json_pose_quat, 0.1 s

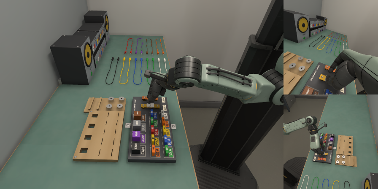R 191 -454 74, 11 -32 -94, -94 -33 0, 1, tips 20 42 147, 22 71 148, 8 53 84, -13 48 76. Base. Camera 692 -287 525, -72 -29 -63, -39 92 2
{"arm": {"position": [0.191, -0.454, 0.074], "rotation": [0.100, 0.804, -0.569, 0.142], "gripper": 0.001, "thumb": [0.020, 0.042, 0.147], "index": [0.022, 0.071, 0.148], "middle": [0.008, 0.053, 0.084], "ring": [-0.013, 0.048, 0.076]}, "base": [0.000, 0.000, 0.000]}

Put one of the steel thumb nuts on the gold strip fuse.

{"arm": {"position": [0.191, -0.453, 0.084], "rotation": [0.100, 0.804, -0.569, 0.141], "gripper": 0.012, "thumb": [0.019, 0.033, 0.148], "index": [0.020, 0.079, 0.150], "middle": [0.008, 0.053, 0.088], "ring": [-0.013, 0.048, 0.080]}}
